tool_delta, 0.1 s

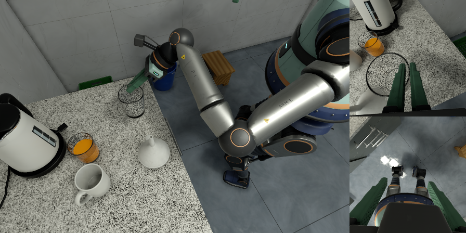R 202 278 647, 0 100 0, 40 0 91, 80. L -139 479 434, -70 71 -7, -4 5 100, 8. Camera 658, 1 83 56, 100 -1 0

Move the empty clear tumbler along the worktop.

R500500500 L472519529500500501492
